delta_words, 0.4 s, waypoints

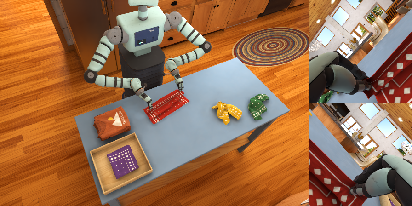R 9 1197 783, 31 87 -39, 54 -50 -68, 0, tips 12 31 106, 18 40 105, 3 40 106. L 227 1197 949, 25 87 -43, -43 50 75, 0, tips 14 -33 105, 18 -42 106, 5 -40 106. Base. Camera 2098, 2 82 57, 100 -3 0

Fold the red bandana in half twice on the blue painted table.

R right 2 up 31 near 4 tipaway 3 cw 1 tipleft 2t503526489i498487494m501491495 L right 1 up 31 near 2 tipaway 4 tipleft 2t501476490i498515493m499508495
